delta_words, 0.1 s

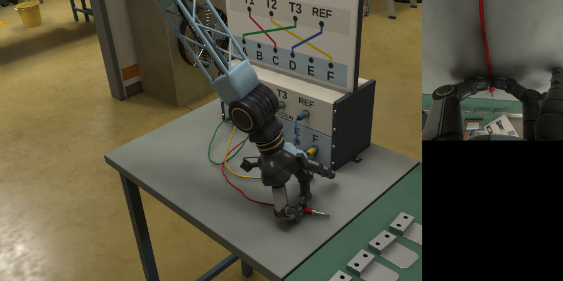R 139 730 854, 35 93 -12, 53 -8 85, 1, tips 0 -15 157, 30 121 160, 0 9 161, -30 121 160. Camera 735, -5 52 85, 99 10 0

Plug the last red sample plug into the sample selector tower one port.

R left 6 up 7 near 3 tipaway 0 close 1t500503499i500493505m500492496r500497503
